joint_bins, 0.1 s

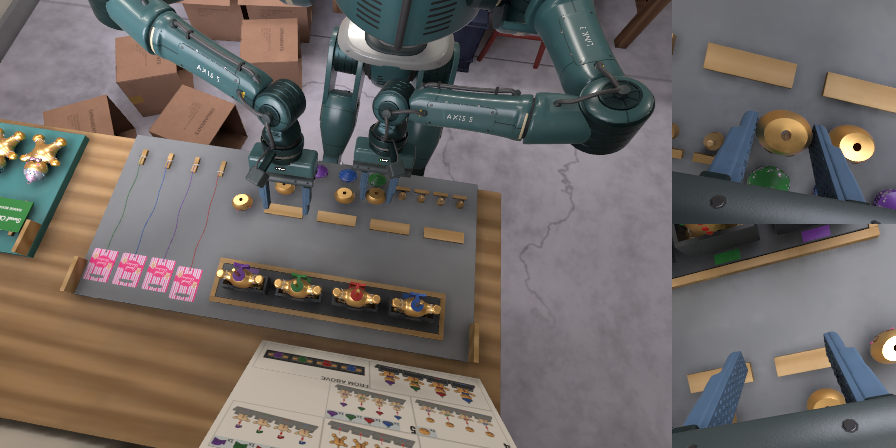R joints 105 45 -108 117 74 -72 -105, 472 -162 108, 37 1 -93, 1 -100 0, 66. L joints 95 16 -104 117 67 -81 -74, 398 8 62, 38 0 -93, 2 -100 0, 44. Torso joints 330. Base. Camera 733 -22 746, -35 -6 -94, -17 98 1

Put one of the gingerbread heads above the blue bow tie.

127 135 126 141 122 127 135 153 132 134 132 124 134 129 117 79 127 128 128 128
